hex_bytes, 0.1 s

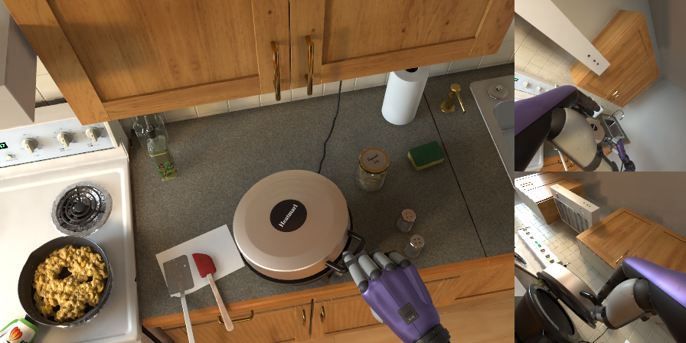R 152 1322 445, -35 52 77, -45 -82 35, 0, tips 26 66 218, 29 101 219, 12 78 110, -18 73 99, -38 73 90. L -610 861 125, 98 17 -8, -7 -4 -100, 168, tips 26 18 216, 37 -182 218, 7 -183 219, -22 -184 213, -49 -181 180. Camera 1533, -6 88 47, 100 7 0

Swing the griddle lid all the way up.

7EB9217D580E80A7EEFFF80080080080080080080080080080180D7FB800800800800800800800800800000800800800800800800800800800800800800800800800
